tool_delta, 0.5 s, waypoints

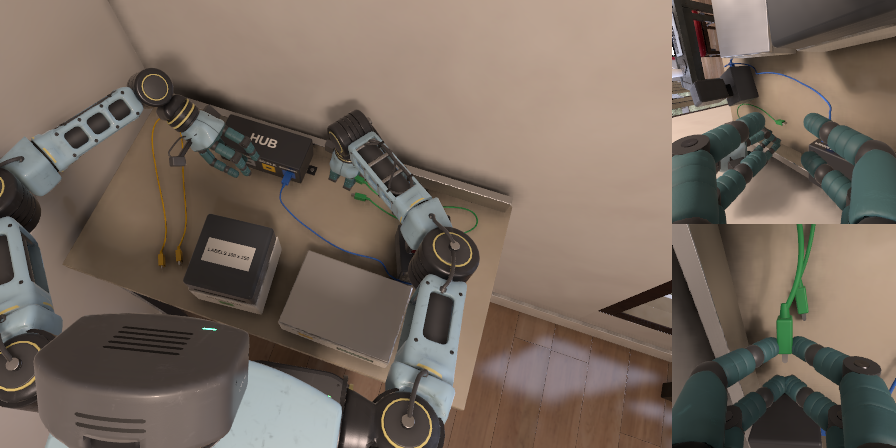R 29 1003 527, 0 99 14, -44 13 -89, 5, tips 18 -10 130, 19 12 131, -19 5 130, -19 -4 130. L -185 872 478, 64 71 -29, -65 71 29, 30, tips 18 23 131, 19 -23 131, -19 -23 131, -19 23 131. Base. Camera 1084, 0 93 37, 100 0 0

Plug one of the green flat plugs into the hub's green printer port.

R466549460460490561495t500521489i500467478m500471480r500529479 L500500500500500500501i500500500m500500500r500500500 B500500500
